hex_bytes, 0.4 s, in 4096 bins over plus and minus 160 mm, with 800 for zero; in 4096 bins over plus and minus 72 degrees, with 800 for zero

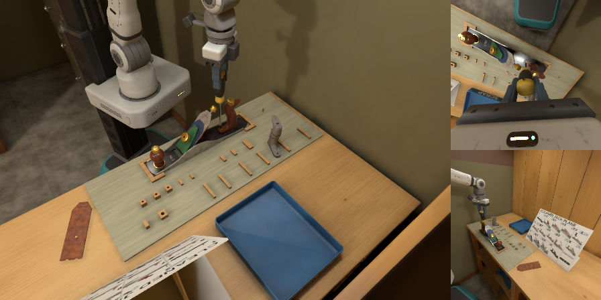R -10 480 670, -1 100 0, 39 0 92, 31. Camera 1510, 1 75 66, 100 -1 0

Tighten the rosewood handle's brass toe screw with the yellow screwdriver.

7CF8067FF800800800CDF
